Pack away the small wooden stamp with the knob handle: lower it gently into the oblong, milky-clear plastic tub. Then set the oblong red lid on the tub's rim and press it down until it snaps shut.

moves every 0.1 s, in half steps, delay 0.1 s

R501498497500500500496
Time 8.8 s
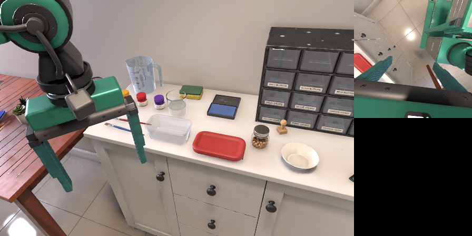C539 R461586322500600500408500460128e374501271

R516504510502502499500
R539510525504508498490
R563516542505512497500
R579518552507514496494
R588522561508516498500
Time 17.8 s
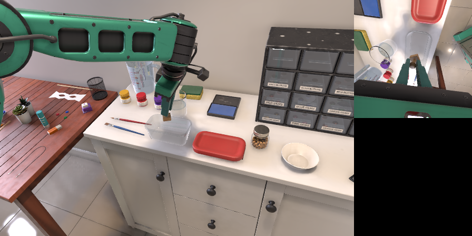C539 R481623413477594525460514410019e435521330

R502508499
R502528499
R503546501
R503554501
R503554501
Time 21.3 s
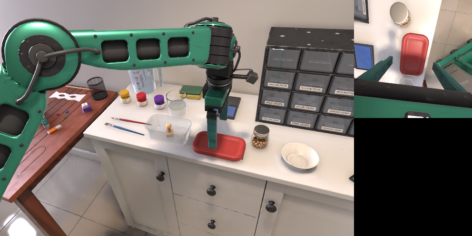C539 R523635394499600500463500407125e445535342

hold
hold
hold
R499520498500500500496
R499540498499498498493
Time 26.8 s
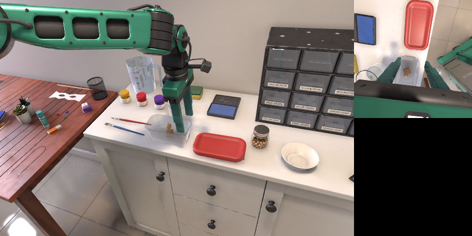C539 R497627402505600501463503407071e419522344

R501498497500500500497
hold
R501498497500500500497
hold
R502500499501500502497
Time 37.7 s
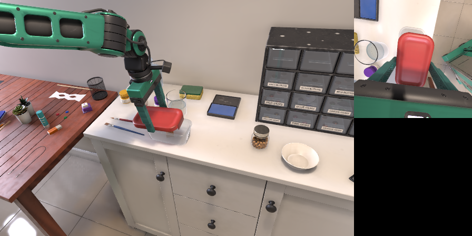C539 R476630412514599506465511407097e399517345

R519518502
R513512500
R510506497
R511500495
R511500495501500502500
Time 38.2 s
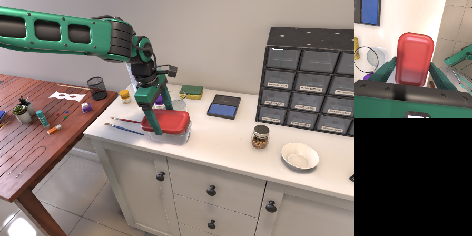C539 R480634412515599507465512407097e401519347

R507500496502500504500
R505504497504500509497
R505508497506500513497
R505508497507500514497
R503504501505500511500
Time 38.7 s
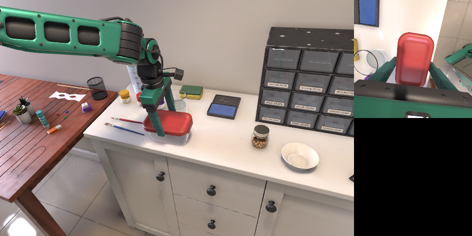C539 R481636412509599510464512408097e408520346

R504502503504500507500
R503502505500500504500
R504502505496500502500
R504502503492500502500
R501502502491500504500
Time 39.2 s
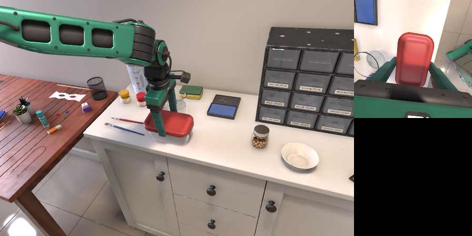C539 R482637414504599509463510408097e412523348

R501504502489500505500
R502506499489500505500
R501506497491500504500
hold
hold
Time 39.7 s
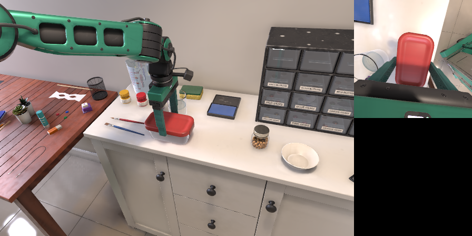C539 R482638414499600500463500407097e416526351

R501498497500500500500
hold
R502498499500500500512
hold
hold
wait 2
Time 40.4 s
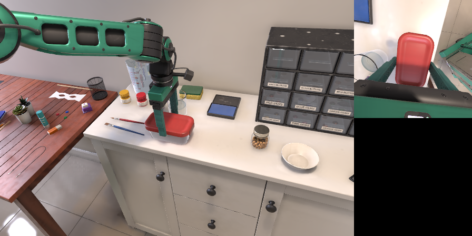C539 R482638414499600500463500407109e416526351

hold
R501496497
R501480497
R501462497500500500460
R501462497500500500460
R501474497500500500460
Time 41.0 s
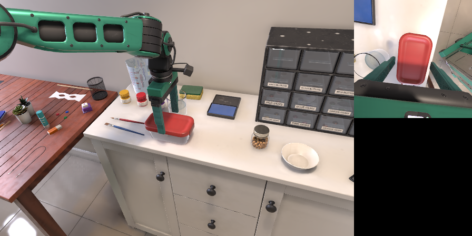C539 R482633414500600500463500407109e416525349

R502488499
hold
R501500497500500500460
R501498497500500500460
R501498497500500500460
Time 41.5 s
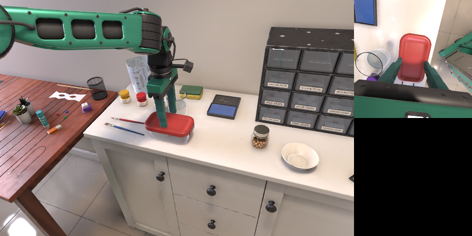C539 R482631414500600500463500407069e416524349

R501498497500500500460
R499498498500500500479
R499500498
R501508497
R502516499
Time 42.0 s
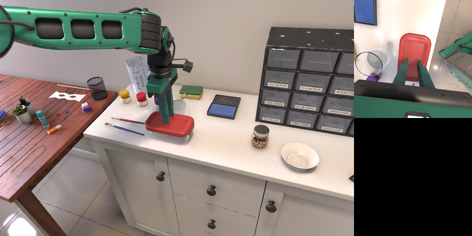C539 R482632414500600500463500407028e416524349

R502518499
R501516497
R501514497
R501512497
R501518497
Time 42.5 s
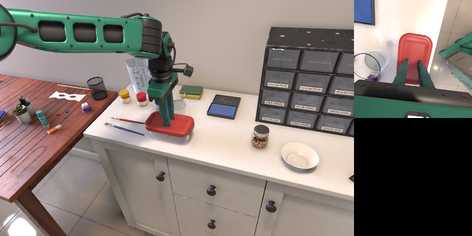C539 R482635414500600500463500407028e416525350

R501522497
R501526497
R501530497
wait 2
R502500499
R502472499500500500534
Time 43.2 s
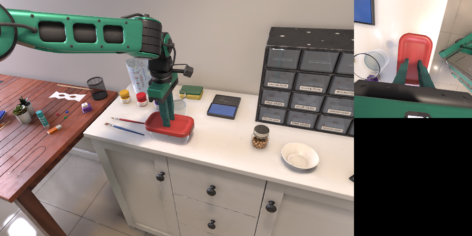C539 R482635414500600500463500407028e416525350

R501432497500500500500
R501406497500500500540
R501406497500500500540
R500420500500500500540
R501438497501500502540
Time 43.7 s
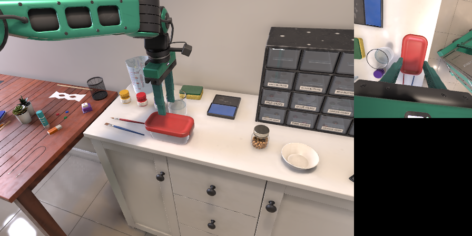C539 R482615414500600500463500407068e417521343

R501454497501500502540
R501472497500500500540
R500490500500500500540
R502498499500500500531
R503500496
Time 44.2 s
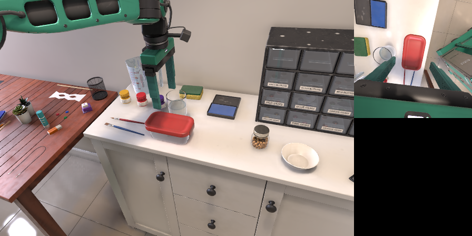C539 R482609414500600500463500407108e419520340

R501500497
hold
hold
hold
hold
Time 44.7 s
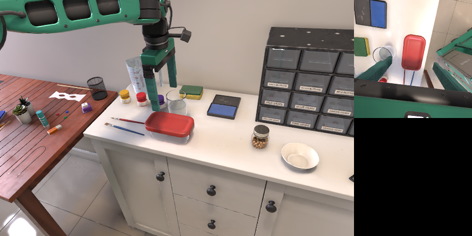C539 R482609414500600500463500407128e419520340

hold
hold
hold
hold
hold
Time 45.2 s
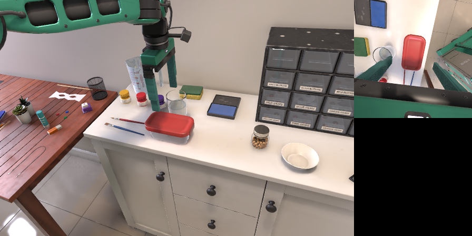C539 R482609414500600500463500407128e419520340

done
